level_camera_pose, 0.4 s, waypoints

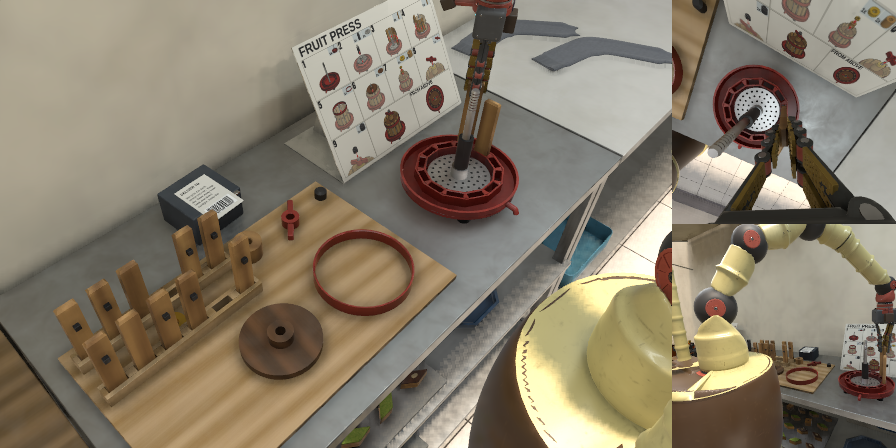R 287 682 1034, 0 100 -1, 25 0 97, 11. Base. Camera 884, 1 72 69, 100 -1 0
R572671509500600499525500597011 B500500500

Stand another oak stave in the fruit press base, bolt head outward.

R572673509500600500525500597006
